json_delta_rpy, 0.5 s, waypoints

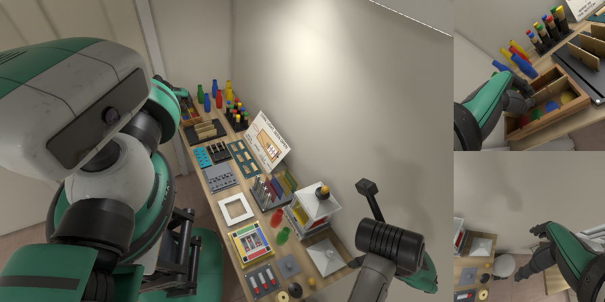R 577 -133 384, 0 0 -100, 100 0 0, 96, tips 15 -12 123, 21 106 124, 4 106 125, -13 107 122, -28 104 102. L -1 731 60, 12 4 -99, -90 -41 -13, 1, tips 15 -39 124, 23 -56 126, 6 -56 126, -10 -43 56, -22 -42 51. Base. Camera 254 -248 894, -1 62 -78, 100 3 1

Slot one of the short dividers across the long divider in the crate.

{"right": {"position": {"x": 0.1, "y": 0.5, "z": 0.0}}, "left": {"position": {"x": -0.4, "y": 0.4, "z": 1.2}, "rotation": {"roll": -0.1, "pitch": 0.0, "yaw": 0.5}, "grip": 0.14, "thumb": {"thumb_x": 0.0, "thumb_y": 7.1, "thumb_z": -0.7}, "index": {"index_x": -0.1, "index_y": -5.5, "index_z": -0.9}, "middle": {"middle_x": -0.1, "middle_y": -5.6, "middle_z": -0.8}, "ring": {"ring_x": 0.1, "ring_y": 1.7, "ring_z": 5.0}, "little": {"little_x": 0.8, "little_y": 1.8, "little_z": 3.7}}}
